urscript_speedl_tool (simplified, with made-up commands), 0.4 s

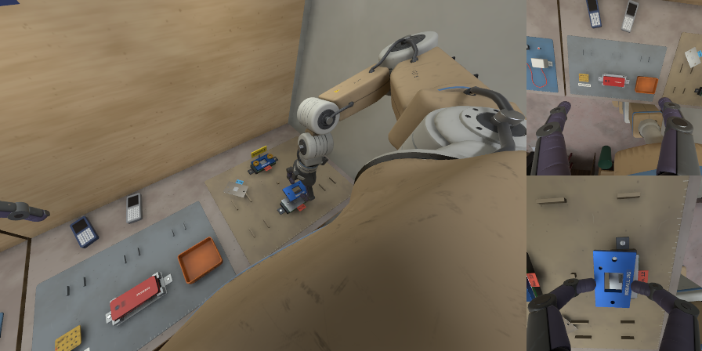R 123 546 323, -3 100 3, 48 4 -88, 46, tips 0 -33 132, 0 30 131. L -376 232 48, 0 100 0, 74 0 67, 126, tips 0 75 146, 0 -74 147. Base. Head -42 54. Camera 605, 0 82 58, 100 0 0

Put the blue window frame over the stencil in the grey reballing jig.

right: speedl(in_tool([-0.026, 0.036, 0.012, 0.00, -0.03, -0.18]), a=5)
right: rq_move(192)
right: set_thumb([0.000, 0.005, -0.003])
right: set_index([0.000, -0.003, -0.001])
left: speedl(in_tool([0.000, 0.000, 0.000, 0.00, 0.00, 0.00]), a=5)
left: rq_move(0)
left: set_thumb([0.000, 0.000, 0.000])
left: set_index([0.000, 0.000, 0.000])
set_base([0.000, 0.000, 0.000])
set_head([0.00, 0.00])
